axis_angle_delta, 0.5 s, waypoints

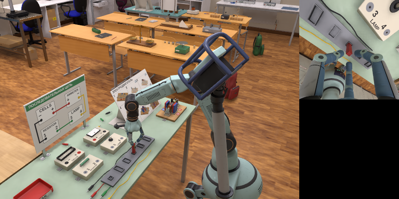R 414 209 107, -1 -1 -100, 20 -98 1, 31, tips 0 -23 147, 21 12 147, -21 12 146. Base. Camera -204 1185 1054, 40 -76 -51, -88 -47 1

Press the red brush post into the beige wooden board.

position: 0.0 0.2 -0.3; rotation: 0.29 -0.60 -0.75 0.4; gripper: 3.1; thumb: 0.0 0.1 0.0; index: -0.1 0.0 0.0; middle: 0.0 0.0 0.0
base: 0.0 0.0 0.0
